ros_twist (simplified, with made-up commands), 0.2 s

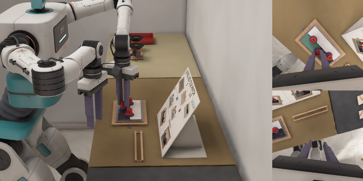R 295 -198 112, 0 0 -100, -33 -95 0, 51. L 361 90 51, 0 0 -100, 87 -48 0, 21. Base. Camera 577 -1612 822, -9 92 -39, 100 9 -1

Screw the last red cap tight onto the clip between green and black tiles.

right_twist: {linear: {x: 0.000, y: 0.000, z: 0.000}, angular: {x: 0.00, y: 0.00, z: 0.00}}
right_gripper: {position: 0.051}
left_twist: {linear: {x: 0.000, y: 0.000, z: -0.003}, angular: {x: 0.02, y: 0.01, z: -1.96}}
left_gripper: {position: 0.011}
cmd_vel: {linear: {x: 0.000, y: 0.000}, angular: {z: 0.00}}
